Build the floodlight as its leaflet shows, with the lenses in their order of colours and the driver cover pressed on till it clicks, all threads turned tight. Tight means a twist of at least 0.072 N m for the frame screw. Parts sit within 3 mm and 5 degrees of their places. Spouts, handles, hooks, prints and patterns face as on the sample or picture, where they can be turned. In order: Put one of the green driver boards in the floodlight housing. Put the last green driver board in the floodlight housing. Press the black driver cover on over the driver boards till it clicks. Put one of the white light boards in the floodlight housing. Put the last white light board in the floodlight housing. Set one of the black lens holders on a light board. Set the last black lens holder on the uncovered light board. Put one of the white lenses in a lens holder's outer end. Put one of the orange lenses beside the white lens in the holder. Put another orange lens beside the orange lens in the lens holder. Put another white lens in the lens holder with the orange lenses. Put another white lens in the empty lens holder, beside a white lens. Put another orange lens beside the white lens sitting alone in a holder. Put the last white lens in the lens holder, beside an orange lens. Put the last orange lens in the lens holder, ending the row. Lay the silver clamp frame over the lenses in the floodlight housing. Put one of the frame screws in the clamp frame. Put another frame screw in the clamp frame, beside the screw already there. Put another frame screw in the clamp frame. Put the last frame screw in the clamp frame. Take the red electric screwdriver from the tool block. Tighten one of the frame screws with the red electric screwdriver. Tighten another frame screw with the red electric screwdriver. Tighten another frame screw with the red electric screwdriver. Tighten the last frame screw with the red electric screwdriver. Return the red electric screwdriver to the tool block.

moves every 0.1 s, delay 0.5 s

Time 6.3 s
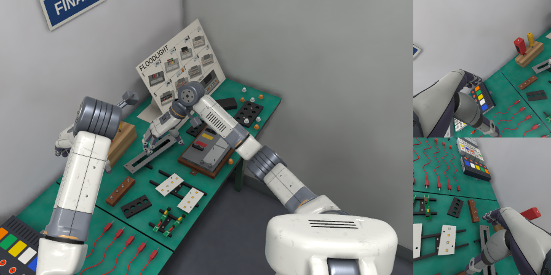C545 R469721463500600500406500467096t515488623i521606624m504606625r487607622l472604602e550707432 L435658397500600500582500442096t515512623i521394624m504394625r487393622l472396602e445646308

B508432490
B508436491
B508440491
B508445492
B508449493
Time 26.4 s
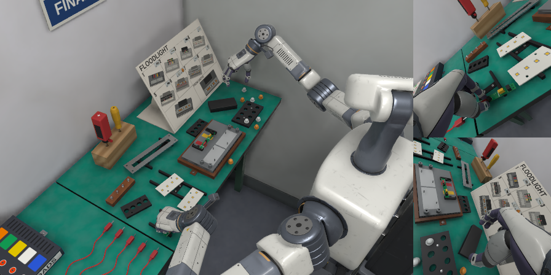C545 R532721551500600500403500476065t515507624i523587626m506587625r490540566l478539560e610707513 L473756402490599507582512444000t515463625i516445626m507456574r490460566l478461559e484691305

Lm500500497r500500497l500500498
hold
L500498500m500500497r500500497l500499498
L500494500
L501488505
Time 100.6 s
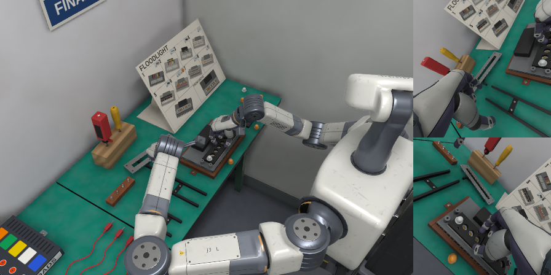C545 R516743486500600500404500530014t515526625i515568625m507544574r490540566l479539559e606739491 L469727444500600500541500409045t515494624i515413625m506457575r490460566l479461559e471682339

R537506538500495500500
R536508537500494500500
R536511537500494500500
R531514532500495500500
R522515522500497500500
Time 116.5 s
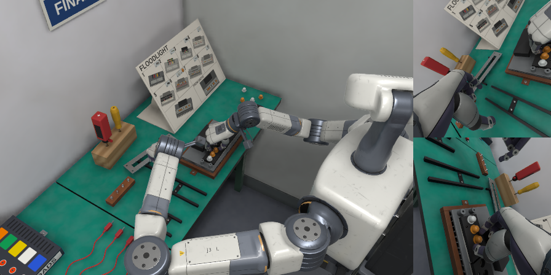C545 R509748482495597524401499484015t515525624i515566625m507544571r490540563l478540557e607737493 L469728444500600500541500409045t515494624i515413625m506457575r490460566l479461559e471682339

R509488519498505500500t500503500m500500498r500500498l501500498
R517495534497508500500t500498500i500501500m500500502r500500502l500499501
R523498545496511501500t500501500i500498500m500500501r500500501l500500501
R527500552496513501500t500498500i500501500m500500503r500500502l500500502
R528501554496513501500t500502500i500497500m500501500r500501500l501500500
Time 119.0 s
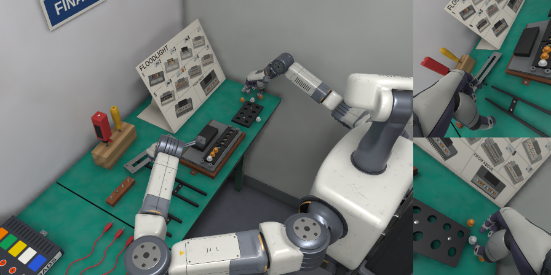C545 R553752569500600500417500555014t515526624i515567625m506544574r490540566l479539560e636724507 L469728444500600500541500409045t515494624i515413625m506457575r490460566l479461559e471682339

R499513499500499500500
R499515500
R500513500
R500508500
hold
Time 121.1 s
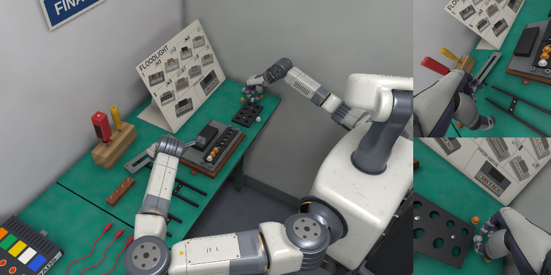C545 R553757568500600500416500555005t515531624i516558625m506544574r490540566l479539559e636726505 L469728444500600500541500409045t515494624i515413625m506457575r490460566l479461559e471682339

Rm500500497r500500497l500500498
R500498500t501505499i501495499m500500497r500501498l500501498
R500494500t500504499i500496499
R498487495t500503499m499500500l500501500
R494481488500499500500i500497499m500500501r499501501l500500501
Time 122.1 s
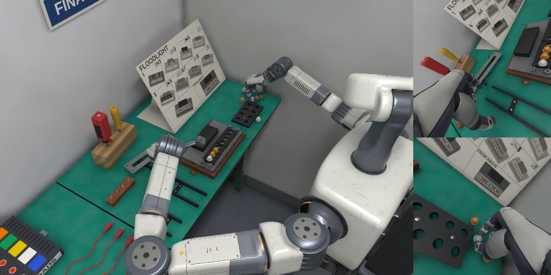C545 R553755568500600500416500555004t515532624i516558625m506544566r490541559l479541553e636726506 L469728444500600500541500409045t515494624i515413625m506457575r490460566l479461559e471682339

R475491449499496500500t500502500m500500501
R474493449499496500500l500500501
R474494449499496500500t500503500i500496499
R473495449500496500500
R474496450500496500500
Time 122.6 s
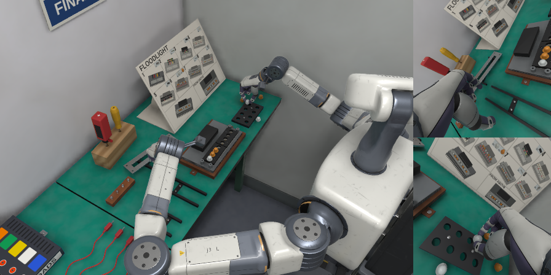C545 R543745547500600501413499550004t516532624i516558625m507543569r490541561l479540555e633728504 L469728444500600500541500409045t515494624i515413625m506457575r490460566l479461559e471682339

R474497449500496500500
R474498449499496500500
R474500448499496500500
R474502449500496500500
R477504454500496500500
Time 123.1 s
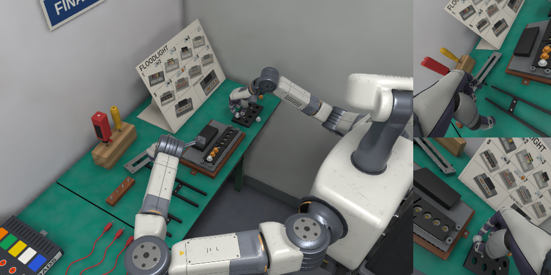C545 R531742524500600500410500544004t515532624i516558626m507543569r490541562l479540556e626731502 L469728444500600500541500409045t515494624i515413625m506457575r490460566l479461559e471682339

R482507466500497500500
R489508479
R495505490
hold
hold
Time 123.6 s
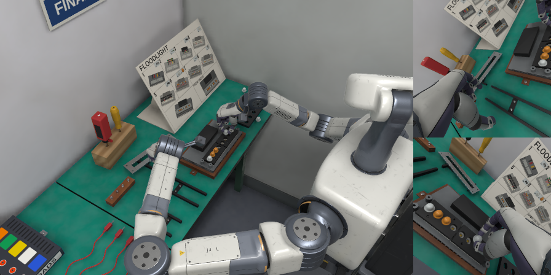C545 R519742498500600500408500538004t515532624i516558626m507543569r490541562l479540556e612736496 L469728444500600500541500409045t515494624i515413625m506457575r490460566l479461559e471682339

hold
R499501501
Rm500500501r500500501
R499502501
R499502500
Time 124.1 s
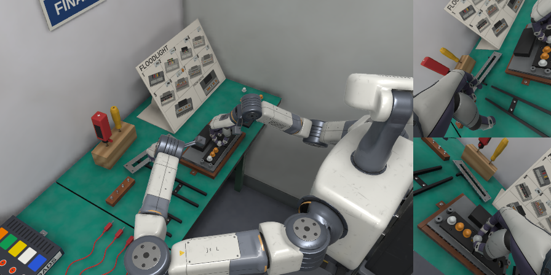C545 R513744488500600500407500536004t515532624i516558626m507543569r490541562l479540556e607738492 L469728444500600500541500409045t515494624i515413625m506457575r490460566l479461559e471682339

R499504500
R500505500
R500508500
R500508500
R500506500
hold
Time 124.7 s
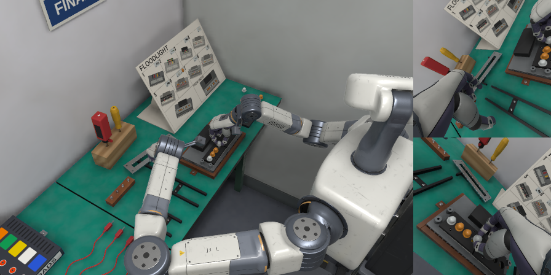C545 R513745488500600500407500536004t515532625i516558626m507543570r490541562l479540556e607738492 L469728444500600500541500409045t515494624i515413625m506457575r490460566l479461559e471682339

hold
hold
R500501500t500502500i500498500
Rt501500500i500500501
Rt500498500i500502500
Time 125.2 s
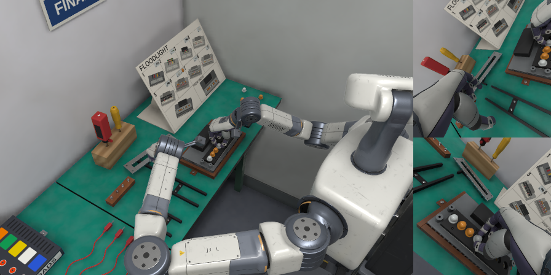C545 R513748488500600500407500536004t515532625i516558626m507543570r490541562l479540556e608739491 L469728444500600500541500409045t515494624i515413625m506457575r490460566l479461559e471682339

Rt500496500i499505500
R500501501t500492500i499511499m500500501r500500501l500500501
Rt500495500i499511499m500500502r500500502l500500502
Rt500499500i500511499
R500500500i500506499m500500502r500500502l500500502
Ri500499500m500500502
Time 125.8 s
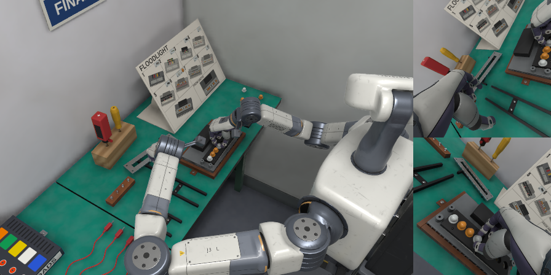C545 R513748488500600500407500536006t516530625i516559626m507543570r490541562l479540556e608739491 L469727444500600500541500409045t515494624i515413625m506457575r490460566l479461559e471682339

R500496500r500499501
R500489500i500496501r500499501l501500501
R503484503500497500500
R508484509500493500500
R515489517500488500500
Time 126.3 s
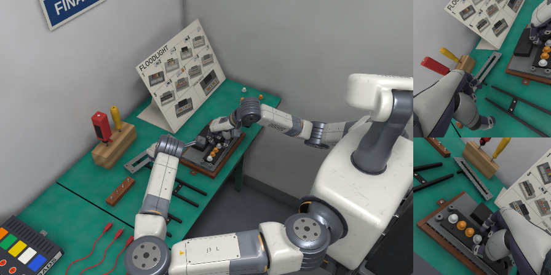C545 R513748489500600500407500536017t515525625i515571625m507543572r490541564l478539558e608739491 L469728444500600500541500409045t515494624i515413625m506457575r490460566l479461559e471682339

R523494524500484500500
R527498529500482500500
R529501531500481500500
R529502531499480500500
R528503531499481500500e529492509
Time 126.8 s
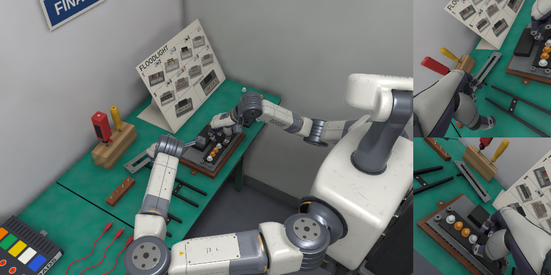C545 R514743490500600500405500532014t516526625i515568626m507543574r490540566l479539560e608737494 L469728444500600500541500409045t515494624i515413625m506457575r490460566l479461559e471682339

R528504530500481500500
R528505530500481500500
R528505531500480500500
R528506531500480500500
R528507530500481500500
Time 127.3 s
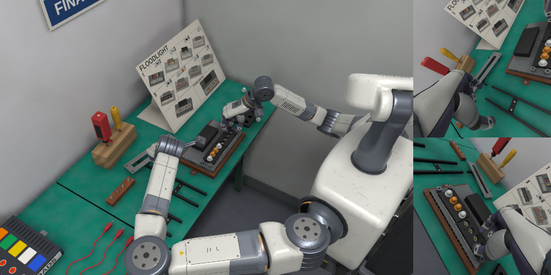C545 R528742505500600500400500498014t516526625i515567626m507543574r490540566l479539560e626731502 L469728444500600500541500409045t515494624i515413625m506457575r490460566l479461559e471682339

R529508530500481500500
R528509530500481500500
R527510530501480500500
R523511525501482500500
R518512519500486499500
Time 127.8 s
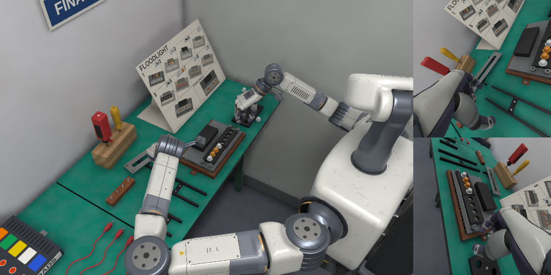C545 R541744519500600500405500469014t516526625i515567626m507543574r490540566l479539560e634727505 L469728444500600500541500409045t515494624i515413625m506457575r490460566l479461559e471682339

R511510512500491499500
R505506505
hold
hold
hold
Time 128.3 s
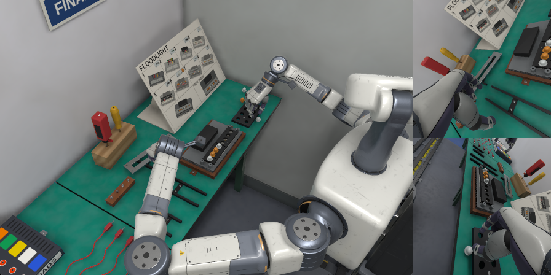C545 R554749533499600500420499440014t516526625i515567626m507543574r490540566l479539560e636722508 L469728444500600500541500409045t515494624i515413625m506457575r490460566l479461559e471682339

R499507500
R499513499500499500500
R499516499
R500513499
R500508500
hold
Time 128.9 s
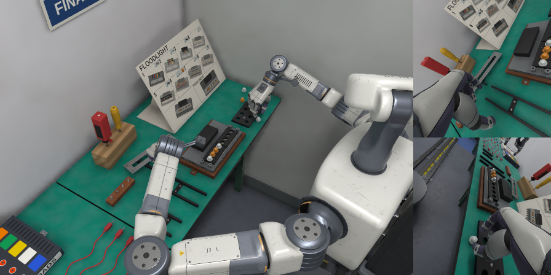C545 R557752536500600500425500434014t516526625i515567626m507543574r490540566l479539560e635721508 L469728444500600500541500409045t515494624i515413625m506457575r490460566l479461559e471682339

hold
Rt499506500i500494500
hold
Rt499506500i500493500
Rt500506500i501493500
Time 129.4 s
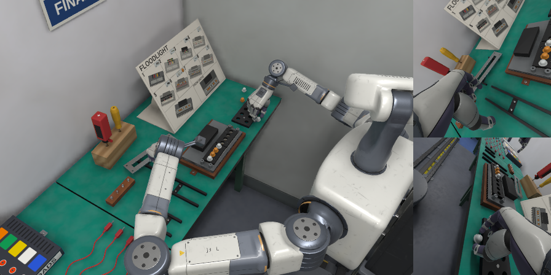C545 R557758536500600500425500433014t516526625i515567626m507543574r490540566l479539560e635723507 L469728444500600500541500409045t515494624i515413625m506457575r490460566l479461559e471682339

Rt500506500i501493500
Rt501504499i501496499
Rt501507497i501492497m500500498r500500498l500500498
Rt501508497m500500497r500500497
Rt501511497i502490497l500500497
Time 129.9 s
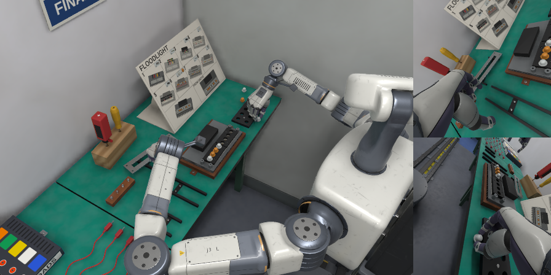C545 R557758536500600500425500433005t515532625i515561626m507543574r490540566l479539560e635723507 L469728444500600500541500409045t515494624i515413625m506457575r490460566l479461559e471682339

Rm500500497r500500497
Rt501510498m500500497r500500497l501500498
Ri501490497m500500497l501501498
Rm500500497r500500497l500501498
hold
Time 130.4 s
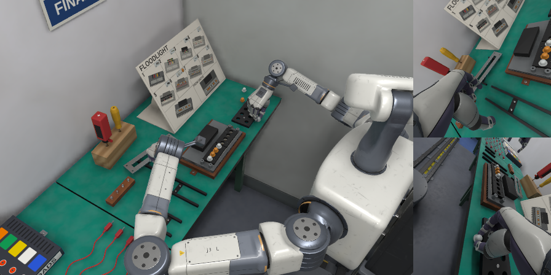C545 R557758536500600500425500433003t515533625i516559626m507544572r490540564l479539558e635723507 L469728444500600500541500409045t515494624i515413625m506457575r490460566l479461559e471682339

R500498500t501508498i501491498m500500497r499501498l500500498
R500494500i501492498m500501498
R498488498501503500500t501507498i501493498m499500500r499502500
R495482494501507500500r500501501l500500501
R488479488500511500500t501506498i501494498m500500502
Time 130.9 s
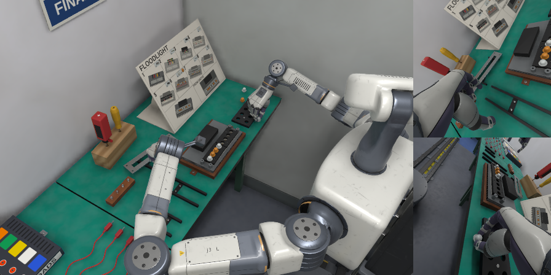C545 R557758536500600500425500433002t515534625i516559626m507544567r491540560l479540555e635723507 L469728444500600500541500409045t515494624i515413625m506457575r490460566l479461559e471682339

R481479480499515500500m500500502r500500502l500500502
R474481474500518500500m500500502
R471484470500519500500
R470488469500518500500t500506499m500500501
R470491468500518501500m500500501r500500501
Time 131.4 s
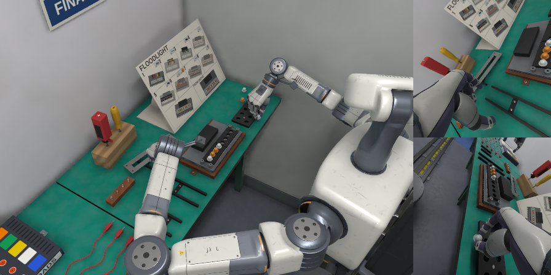C545 R555752535500600500422501438003t515534625i516559626m506544566r490542559l478540554e636723508 L469728444500600500541500409045t515494624i515413625m506457575r490460566l479461559e471682339

R470493468500519501500l501499501
R470494468499519501500
R469495468499519500500
R469496468500519500500
R469499468500519500500
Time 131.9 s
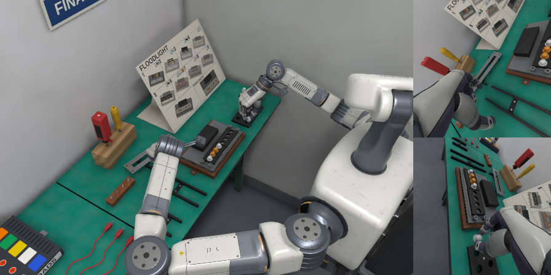C545 R542744521501600500407501464003t515533625i516559626m506544569r490541561l478540555e635725506 L469728444500600500541500409045t515494624i515413625m506457575r490460566l479461559e471682339

R469501468500518500500
R473504473500516500500
R480508479500513500500
R488508487500509501500
hold
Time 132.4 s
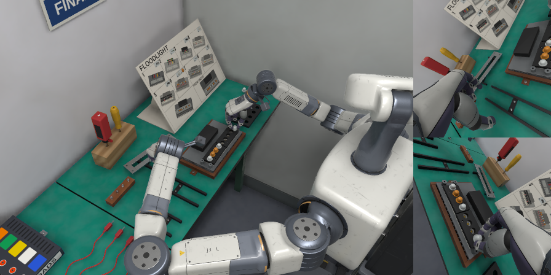C545 R527742505500600500400500496003t515533625i516559626m506544569r490541562l479539556e625730503 L469728444500600500541500409045t515494624i515413625m506457575r490460566l479461559e471682339

hold
hold
hold
R499501500
R499502500t501506499i500495499m500500501
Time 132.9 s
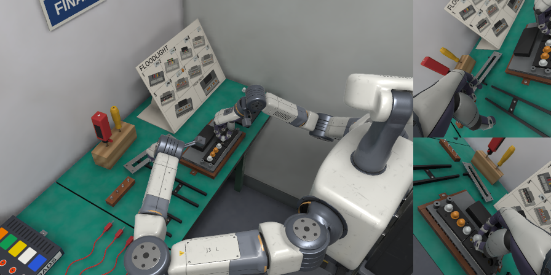C545 R517744494500600500402500519003t515533625i516559626m506544569r490541562l479539556e614734498 L469728444500600500541500409045t515494624i515413625m506457575r490460566l479461559e471682339

R499502500
R500502500t502506498
R500504500i501494498
R500506500
R500508500t500505499
R500508500
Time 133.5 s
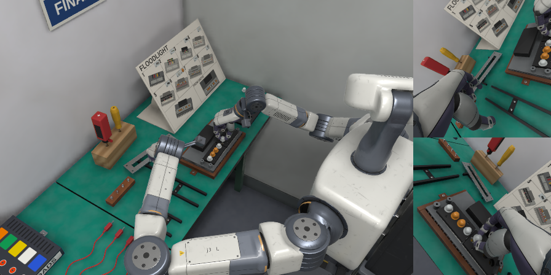C545 R517745494499600500402499519003t515533625i516559626m506544569r490541562l479539556e614735497 L469728444500600500541500409045t515494624i515413625m506457575r490460566l479461559e471682339

R500506500
hold
hold
Rt500503499i500497499
R500502501t500499500i500499500
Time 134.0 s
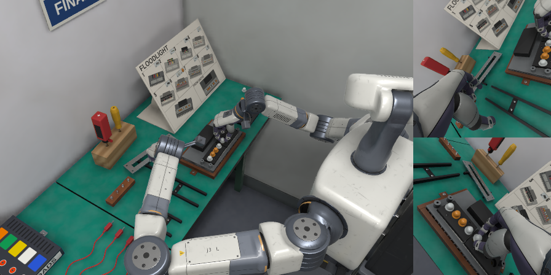C545 R517747494499600500402499518003t516533625i516559626m506544570r490541562l479539556e615736496 L469728444500600500541500409045t515494624i515413625m506457575r490460566l479461559e471682339

Rt500498500i500502500
R500501500t500496500i500504500
R500501500t500491499i499510499m500500501r500500501l500500501
Ri499510499m500500502r500500502l500500502
Rt499492499i499509499m500500502
Ri500502500m500500502r500500502l500500502
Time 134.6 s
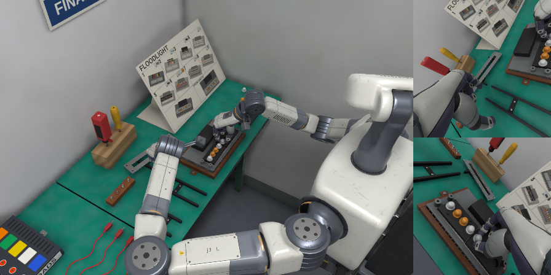C545 R517748494499600500402499518004t516533625i516559626m506544570r490541562l479539556e615736496 L469728444500600500541500409045t515494624i515413625m506457575r490460566l479461559e471682339

Rt499500500i500498500m500500502r500499503l500500502
R500496500t500505500m500500501r500499501l501500501
R500488500m500500499r500500499l501500499
R502485507501499500500i500499500m500500498l501500498
R506488517503496500500t500502500m500500498r500500498
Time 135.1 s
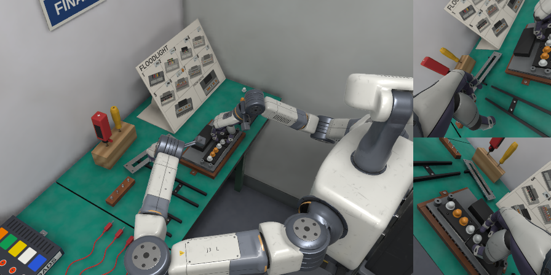C545 R517748494500600500402500518019t515523624i515570625m506544572r490541564l478539558e615736496 L469728444500600500541500409045t515494624i515413625m506457575r490460566l479461559e471682339

R512495531506494500500i500499500m500500502r500499501l500500501
R516498542509491500500i500498500m500500501r500500501l500500501
R518501549511490501500t500498500i500499500m500500502r500500502l500500502
R519502552511489501500m500500501
R519503551510489501500i500501500
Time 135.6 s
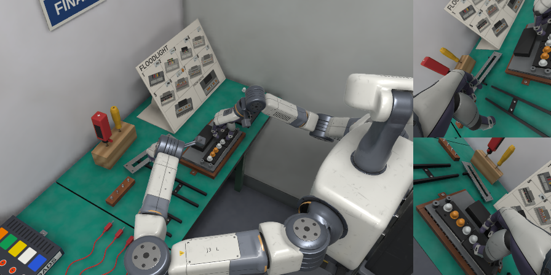C545 R517744496499600501402499518013t515528624i515568625m506544572r490541564l479539558e614735497 L469728444500600500541500409045t515494624i515413625m506457575r490460566l479461559e471682339

R519503551511489501500
R519505551511489501500
R520506551511489501500
R520506551511489501500
R519506551511489501500
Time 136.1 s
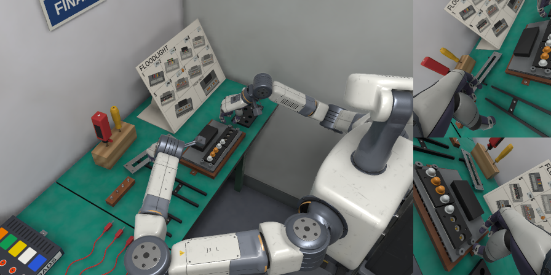C545 R526744521497598518400497499014t515526624i515567625m507544574r490540566l479539560e627728505 L469728444500600500541500409045t515494624i515413625m506457575r490460566l479461559e471682339

R519508551511489501500
R519509551511489501500
R517511545510490501500
R513511533508492501500
R508510520506494500500
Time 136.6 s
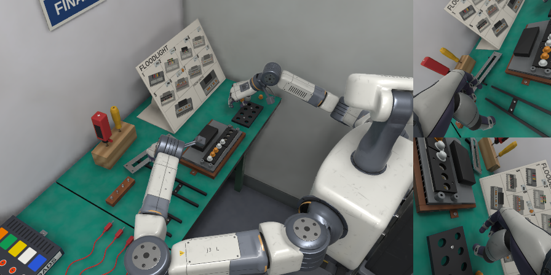C545 R534746545491594533402497481014t515526624i515568625m507544574r490540566l479539560e634723508 L469728444500600500541500409045t515494624i515413625m506457575r490460566l479461559e471682339

R504505510
R500501502
hold
hold
hold
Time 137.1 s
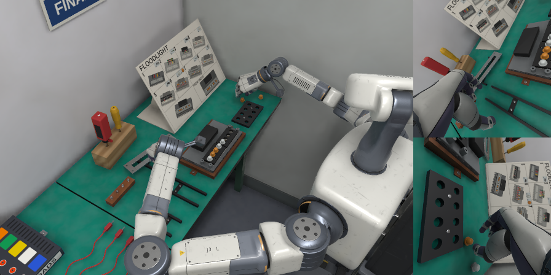C545 R542751567482587545406499465014t515526624i515568625m507544574r490540566l479539560e637720509 L469728444500600500541500409045t515494624i515413625m506457575r490460566l479461559e471682339

R500507499
R500514499
R500517499
R499514500
R500508500
hold
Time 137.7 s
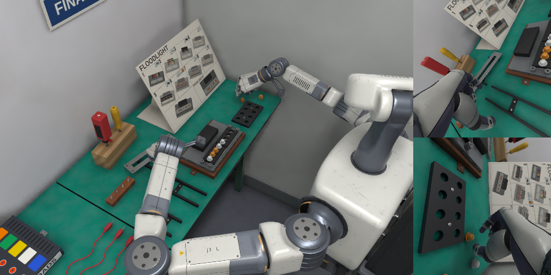C545 R542752568482587546407500464014t515526624i515568625m507544574r490540566l479539560e637720509 L469728444500600500541500409045t515494624i515413625m506457575r490460566l479461559e471682339

R500500500
Rt500504500i500496500
hold
Ri500496500
Rt500503500i500496500
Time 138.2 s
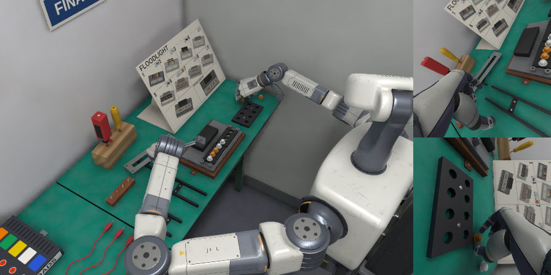C545 R542758568482587546407500464014t515526624i515568625m507544574r490540566l479539560e636722508 L469728444500600500541500409045t515494624i515413625m506457575r490460566l479461559e471682339

Rt500503500i500496500
Rt500503500i500495500
Rt500503500i501495500
Rt500499500i500499500
Rt500504499i501496498m500500499r500500499l500500499
Rm500500497r500500497l500500497
